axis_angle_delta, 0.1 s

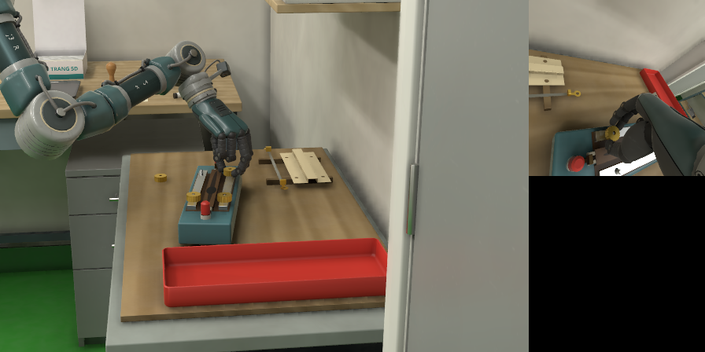R 529 -156 83, 1 1 -100, 72 -69 0, 23, tips 14 25 125, 23 64 125, 7 63 125, -10 40 66, -22 39 59. Base. Camera 415 -1785 623, 10 94 -32, 99 -11 0

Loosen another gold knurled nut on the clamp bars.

position: -0.1 0.0 -0.1; rotation: -0.03 0.03 -1.00 26.0; gripper: 1.9; thumb: 0.0 0.0 0.0; index: 0.0 -0.5 0.0; middle: 0.0 -0.5 0.0; ring: 0.0 0.0 0.0; little: 0.0 0.0 0.0
base: 0.0 0.0 0.0
